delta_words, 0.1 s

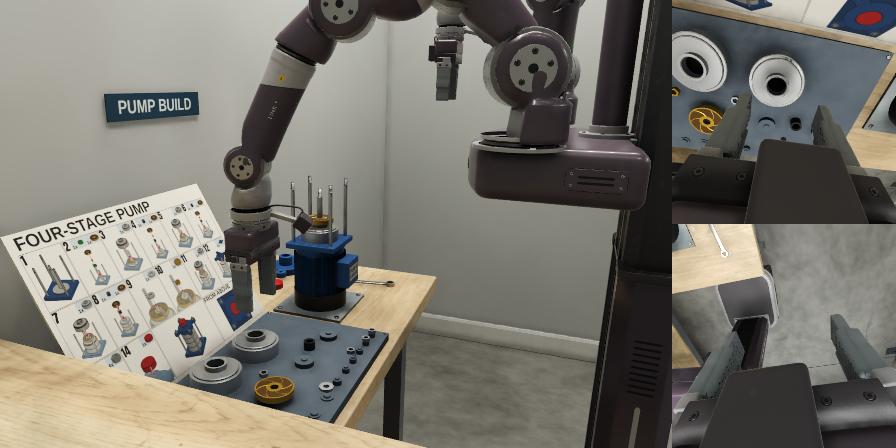R 265 24 1300, -1 100 0, 37 0 93, 94. L -134 345 828, 2 100 1, 38 -1 93, 66. Base. Camera 1180, 0 26 97, 100 0 0

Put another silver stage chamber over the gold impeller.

R right 0 L left 3 down 25 near 8 tipleft 1
